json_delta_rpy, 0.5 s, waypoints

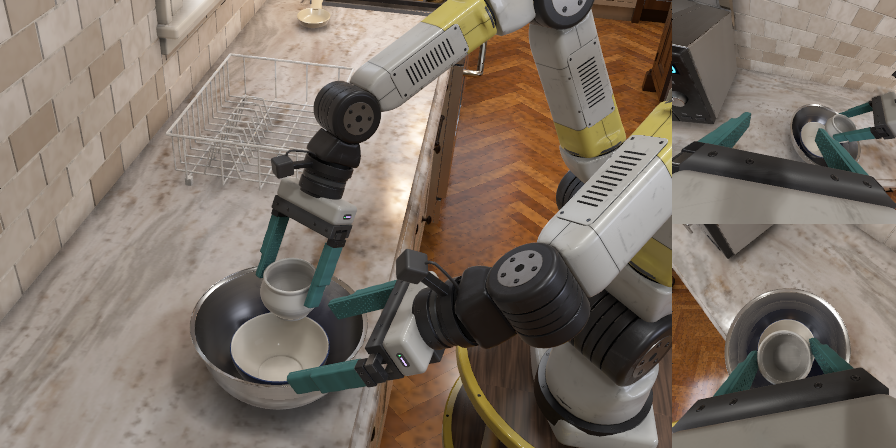R 546 181 180, 22 39 -89, 88 -48 0, 85. L 449 391 288, 81 -15 -57, -16 -99 3, 110. Camera 324 990 901, 15 -79 -59, -98 -21 3

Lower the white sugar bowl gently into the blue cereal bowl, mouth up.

{"right": {"position": {"x": 10.5, "y": 22.0, "z": -78.0}, "rotation": {"roll": 0.4, "pitch": -0.5, "yaw": 0.5}, "grip": 0.69}, "left": {"position": {"x": 0.1, "y": 0.1, "z": -0.1}, "rotation": {"roll": 0.0, "pitch": -0.1, "yaw": 0.0}}}
